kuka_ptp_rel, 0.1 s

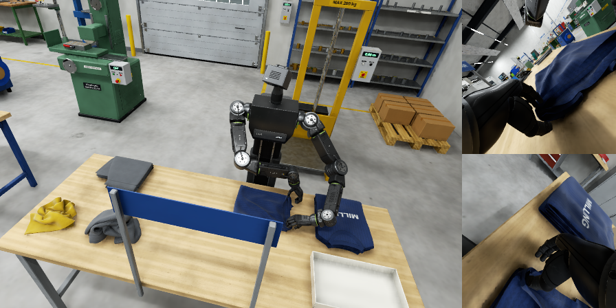R joints 49 -10 -95 83 47 -69 8, 281 204 35, -1 -30 -96, 4 95 -30, 37, tips 12 15 104, 18 64 105, 3 65 105, -11 65 103, -23 66 92. L joints 39 41 -56 60 125 -69 -103, 496 202 36, 1 -40 -92, 1 92 -40, 37, tips 12 -15 105, 18 -64 105, 3 -65 106, -11 -65 103, -23 -67 92. Torso joints 817. Base. Camera 1479 -18 1155, -80 -12 -58, -20 98 7

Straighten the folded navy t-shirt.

R: PTP_REL {A1 -0.44, A2 0.37, A3 0.62, A4 1.34, A5 -1.97, A6 -0.07, A7 2.77}
R: GRIP(40.0)
L: PTP_REL {A1 0.87, A2 1.30, A3 -0.70, A4 2.31, A5 -1.69, A6 0.74, A7 2.45}
L: GRIP(39.6)
